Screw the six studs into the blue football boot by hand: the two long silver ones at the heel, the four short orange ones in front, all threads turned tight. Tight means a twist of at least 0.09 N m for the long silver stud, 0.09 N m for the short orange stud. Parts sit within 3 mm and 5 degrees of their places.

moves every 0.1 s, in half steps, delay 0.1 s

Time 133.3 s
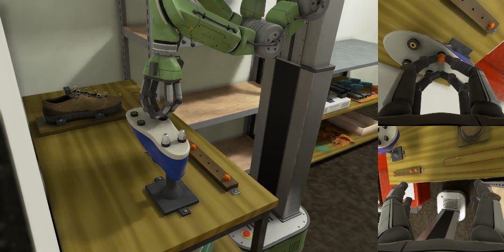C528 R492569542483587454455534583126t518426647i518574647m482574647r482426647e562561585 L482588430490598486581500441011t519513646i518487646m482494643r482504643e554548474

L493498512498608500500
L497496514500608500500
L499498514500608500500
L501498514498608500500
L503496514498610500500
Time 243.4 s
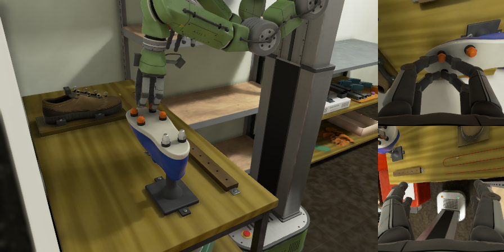C528 R492569542483587454455534583126t518426647i518574647m482574647r482426647e561563585 L472588444483599496526500404011t519515646i518487646m482495643r482506643e550547477

L501498512498612500500
L503498512498612500500
L507498512500612500500
L509498510500612500500
L511498509500610500500
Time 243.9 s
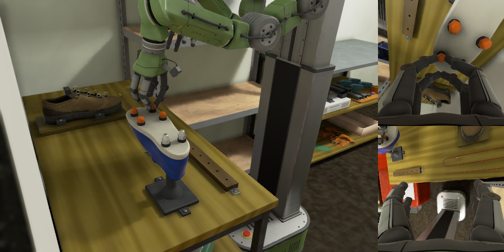C528 R492569542482587454455534583126t518426647i518574647m482574647r482426647e561563585 L473588448487598512433500426011t519514646i518487647m482495643r482506643e549543474

L512498507498610500500
L512498505498612500500
L512498503500612500500
L514498499500612500500
L514498497498612500500
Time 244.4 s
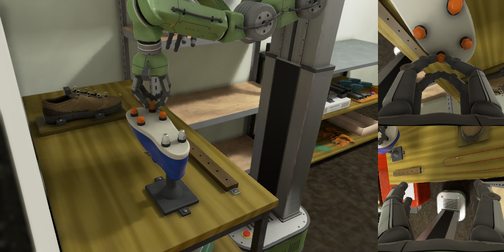C528 R492569542482587454455534583126t518426647i518574647m482574647r482426647e561563585 L477588449502598518401499515011t519513646i518486647m482495643r482506643e545535472

L512498495498612500500
L510498493498610500500
L508498492498598500500
L506498494498582498500
L504498496500548498500
